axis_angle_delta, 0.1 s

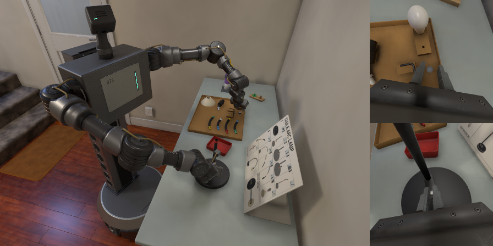R 573 101 42, -19 68 -71, 96 27 0, 9. L 471 670 47, 2 54 -84, 100 -5 0, 31. Base. Camera 858 -532 863, -46 64 -62, 81 59 0

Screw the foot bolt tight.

right position: 0.0 -0.1 -0.2; rotation: -0.02 0.01 -1.00 23.5; gripper: 0.7
left position: 0.1 0.1 -0.2; rotation: -0.54 0.84 -0.01 0.2
